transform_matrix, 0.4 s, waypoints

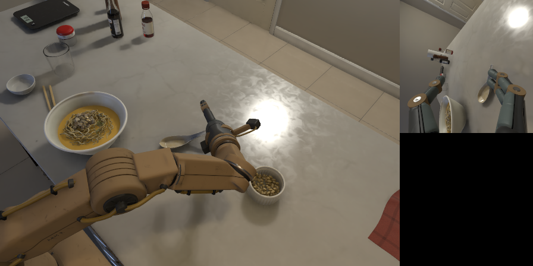R 549 -6 146, 56 73 -39, 12 -54 -84, 72, tips 0 -44 122, 10 43 123, -10 43 124. Camera 165 -312 693, 47 42 -78, 69 -72 3
matrix: 0.823 0.116 0.557 0.549 -0.420 -0.536 0.732 -0.006 0.383 -0.836 -0.392 0.146; gripper: 0.072; thumb: 0.000 -0.044 0.122; index: 0.010 0.043 0.123; middle: -0.010 0.043 0.124

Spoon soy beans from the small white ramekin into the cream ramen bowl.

matrix: 0.820 0.125 0.559 0.547 -0.421 -0.530 0.736 -0.007 0.388 -0.838 -0.382 0.156; gripper: 0.078; thumb: 0.000 -0.047 0.122; index: 0.010 0.046 0.123; middle: -0.010 0.046 0.123
